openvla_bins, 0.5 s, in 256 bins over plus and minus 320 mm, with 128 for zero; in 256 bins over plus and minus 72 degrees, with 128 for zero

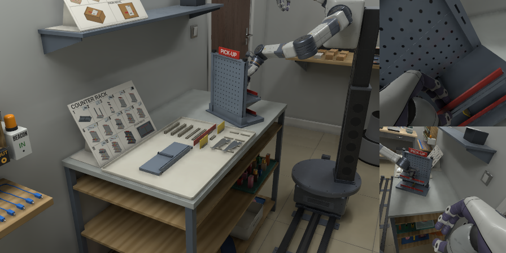R 655 -804 2489, 12 99 0, -89 11 -43, 13, tips 15 33 124, 24 61 125, 7 61 125, -10 40 66, -22 39 59. L 302 -220 2065, -4 93 37, 85 -16 50, 10, tips 15 -34 124, 24 -60 125, 6 -60 125, -10 -39 62, -22 -39 57. Base. Camera 791, -2 -92 -40

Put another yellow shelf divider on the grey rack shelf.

128 128 128 128 128 128 36 128 128 128 128 128 128 128 128 128 128 128 128 128 128 128 128 122 125 128 128 128 41 128 129 128 128 127 128 128 127 128 128 128 129 128 128 129 128 128 128
